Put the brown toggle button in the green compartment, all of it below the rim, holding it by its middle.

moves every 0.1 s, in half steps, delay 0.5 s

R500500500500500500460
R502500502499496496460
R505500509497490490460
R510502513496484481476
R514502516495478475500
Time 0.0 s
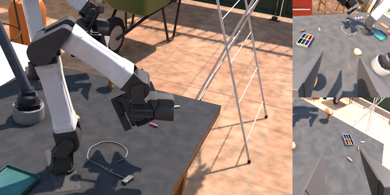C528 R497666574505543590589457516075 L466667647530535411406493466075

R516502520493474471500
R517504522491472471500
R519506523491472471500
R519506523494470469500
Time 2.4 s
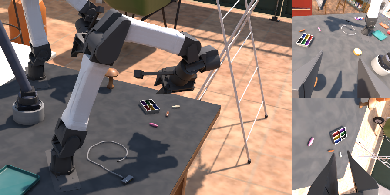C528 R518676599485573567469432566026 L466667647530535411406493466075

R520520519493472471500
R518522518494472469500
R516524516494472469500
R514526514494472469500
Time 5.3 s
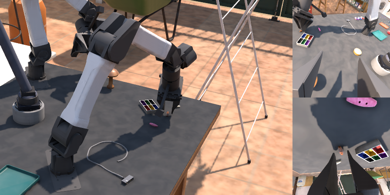C528 R530705616511587548402502519026 L466667647530535411406493466075

hold
R500502500
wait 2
R500502500500502500482
hold
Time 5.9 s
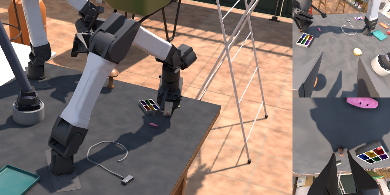C528 R530705616511587548402502519026 L466667647530535411406493466075

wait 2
R500498500
R500484500500498500497
R498468500498494500500
R491454507500484500500
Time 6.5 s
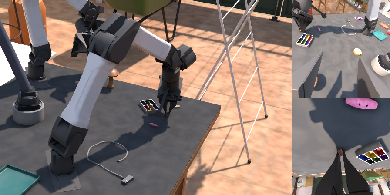C528 R530705616511587548402502519008 L466667647530535411406493466075

R482452514500474500500
R469458526500466500500
R457468535500462498500
R451484540500462500500
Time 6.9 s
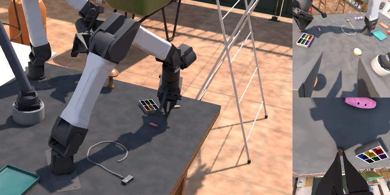C528 R530703616510587548402502518007 L466667647530535411406493466075

R446498544498462500500
R448508544498466500500
R455514539500468500500
R466520528500474500500
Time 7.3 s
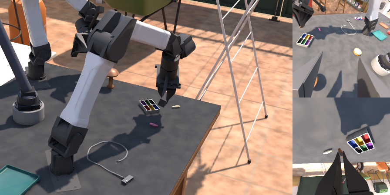C528 R524695621501587549400503498007 L466667647530535411406493466075

R480520516500480500500
R489512507500488500500
hold
hold
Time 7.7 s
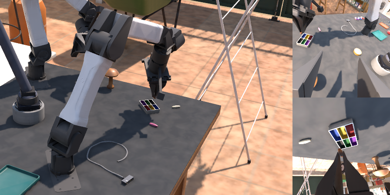C528 R514696630489588547404503473007 L466667647530535411406493466075

R498512500500498502500
R496522501
R494524501
R498518500
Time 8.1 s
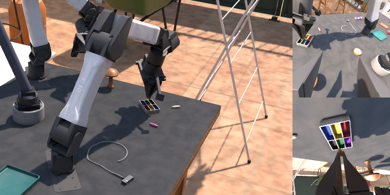C528 R513698631487588546406503467007 L466667647530535411406493466075

hold
hold
hold
R498502502500500500513
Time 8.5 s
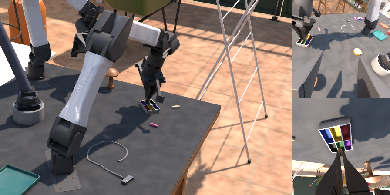C528 R512701631486588546406502466007 L466667647530535411406493466075

hold
R500502500
hold
R500494500
R500480498
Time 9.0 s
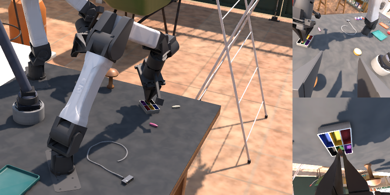C528 R512702631486588546406502466007 L466667647530535411406493466075

R501452492
R506418483
R509404473500498500500
R510412469
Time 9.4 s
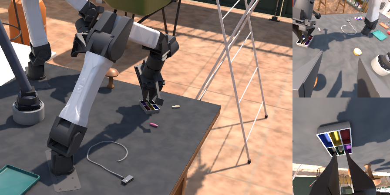C528 R512702631486588546406502466020 L466667647530535411406493466075

R505436474
R502466486
hold
R500496498
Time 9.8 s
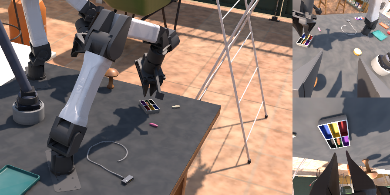C528 R513691629486588546406503466020 L466667647530535411406493466075

hold
hold
hold
hold
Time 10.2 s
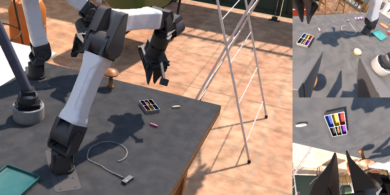C528 R514681625485588546406502466020 L466667647530535411406493466075

hold
hold
hold
hold
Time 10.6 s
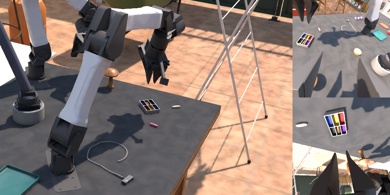C528 R514681625485588546406502466020 L466667647530535411406493466075

hold
hold
hold
hold
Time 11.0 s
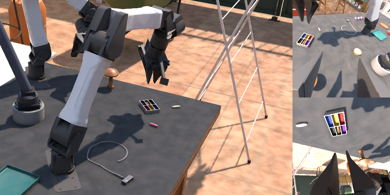C528 R514681625485588546406502466020 L466667647530535411406493466075

done
